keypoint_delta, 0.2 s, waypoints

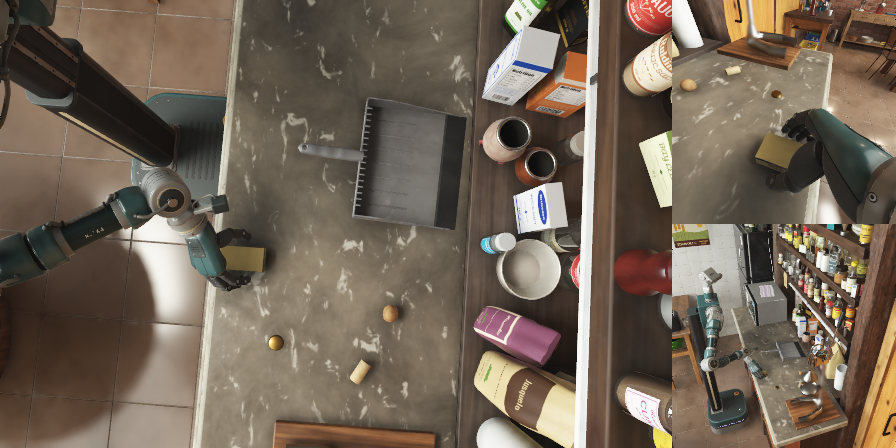R -174 1015 21, 51 86 -2, -5 1 -100, 70, tips 15 5 124, 21 90 125, 4 90 125, -12 90 122, -28 92 108. Camera 1048, 1 100 9, 100 -1 0

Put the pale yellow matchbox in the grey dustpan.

R500506500500501504499501495t500500500i500500500m500499500r500500500l500500500
